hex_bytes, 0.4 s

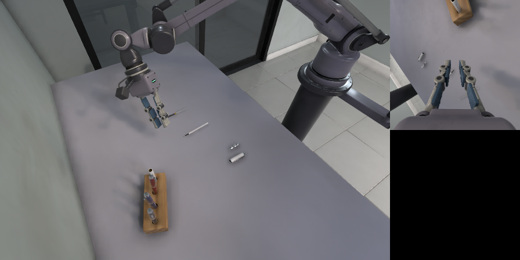R -107 469 406, 33 86 -39, -87 43 23, 20. Camera 585, -1 78 62, 100 1 0

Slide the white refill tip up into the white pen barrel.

5F46B38875D6483C9FD0C
